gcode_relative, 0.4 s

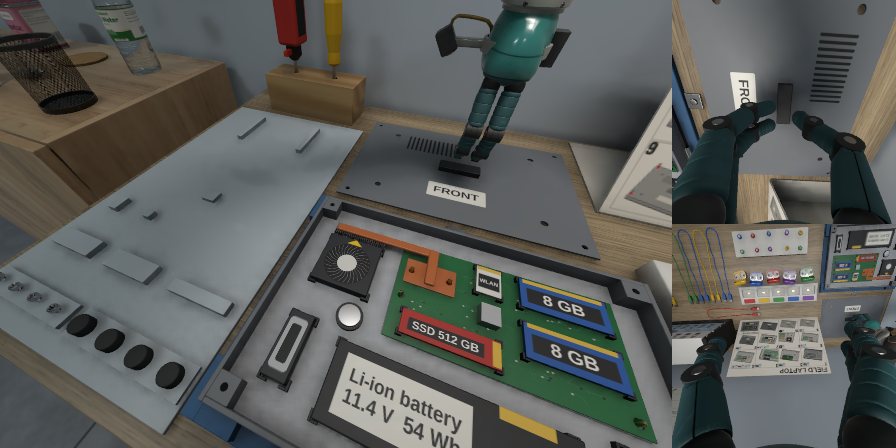R 398 -388 485, 0 0 -100, 0 100 0, 126, tips 0 -75 146, 12 74 147, -12 74 147. L 546 -31 47, 0 0 -100, 100 1 0, 18, tips 0 18 146, 12 -17 147, -12 -17 146. Base. Head 22 49. Camera 179 29 237, 61 24 -75, 37 -93 0

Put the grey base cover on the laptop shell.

T2 G91 G1 X-1.2 Y-0.5 Z-22.9 A0.0 B0.0 C0.0 S17.8
